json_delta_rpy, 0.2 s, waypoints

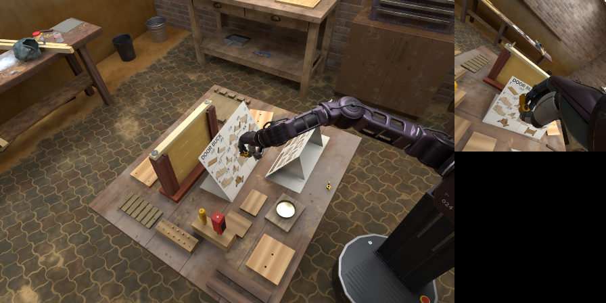R 569 -535 409, 7 -10 -99, 28 -95 12, 10, tips 13 24 104, 20 49 105, 5 45 105, -8 35 48, -16 30 49. Base. Camera 908 50 1232, -26 -58 -77, -87 49 -8

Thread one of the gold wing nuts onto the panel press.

{"arm": {"position": {"x": -1.7, "y": -0.5, "z": 0.8}, "rotation": {"roll": 0.2, "pitch": 0.0, "yaw": -0.8}, "grip": 0.00, "thumb": {"thumb_x": 0.0, "thumb_y": 6.1, "thumb_z": -1.3}, "index": {"index_x": -1.4, "index_y": -5.5, "index_z": -2.5}, "middle": {"middle_x": -0.1, "middle_y": -3.3, "middle_z": -1.6}, "ring": {"ring_x": -0.1, "ring_y": 0.1, "ring_z": -0.3}, "little": {"little_x": 0.6, "little_y": 0.0, "little_z": 0.1}}, "base": {"forward": -114.5, "left": -60.0, "turn_left": 4.9}}
